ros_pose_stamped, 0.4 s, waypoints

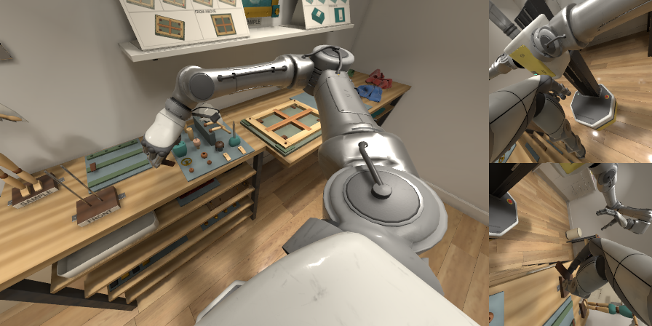R 534 -66 168, 42 31 -85, -60 80 0, 5, tips 16 37 134, 18 67 135, 7 48 68, -11 47 60. L 306 362 218, 0 0 -100, 71 71 0, 104, tips 9 10 133, 25 -112 135, 6 -113 135, -11 -113 131. Base. Head -38 46. Camera 118 -47 504, 54 -43 -72, -62 -78 0
right_pose: {position: {x: 0.5336, y: -0.0655, z: 0.1683}, orientation: {x: -0.301, y: 0.914, z: 0.087, w: 0.259}}
right_gripper: {position: 0.0046}
right_thumb: {thumb_x: 0.0163, thumb_y: 0.0369, thumb_z: 0.1336}
right_index: {index_x: 0.0177, index_y: 0.0668, index_z: 0.1352}
right_middle: {middle_x: 0.0072, middle_y: 0.0485, middle_z: 0.0679}
right_ring: {ring_x: -0.0107, ring_y: 0.0467, ring_z: 0.0604}
left_pose: {position: {x: 0.3061, y: 0.3621, z: 0.2179}, orientation: {x: 0.384, y: 0.923, z: 0.000, w: 0.001}}
left_gripper: {position: 0.1037}
left_thumb: {thumb_x: 0.0088, thumb_y: 0.0100, thumb_z: 0.1331}
left_index: {index_x: 0.0249, index_y: -0.1124, index_z: 0.1349}
left_middle: {middle_x: 0.0065, middle_y: -0.1126, middle_z: 0.1353}
left_ring: {ring_x: -0.0113, ring_y: -0.1132, ring_z: 0.1313}
base: {forward: 0.0000, left: 0.0000, turn_left: 0.000}
head: {pan: -0.668, tilt: 0.800}

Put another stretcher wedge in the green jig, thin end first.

right_pose: {position: {x: 0.5334, y: -0.0653, z: 0.1684}, orientation: {x: -0.301, y: 0.914, z: 0.087, w: 0.259}}
right_gripper: {position: 0.0000}
right_thumb: {thumb_x: 0.0175, thumb_y: 0.0516, thumb_z: 0.1286}
right_index: {index_x: 0.0195, index_y: 0.0521, index_z: 0.1304}
right_middle: {middle_x: 0.0072, middle_y: 0.0480, middle_z: 0.0683}
right_ring: {ring_x: -0.0107, ring_y: 0.0460, ring_z: 0.0608}
left_pose: {position: {x: 0.3060, y: 0.3624, z: 0.2178}, orientation: {x: 0.384, y: 0.923, z: 0.001, w: 0.001}}
base: {forward: -0.0182, left: -0.0659, turn_left: 0.030}
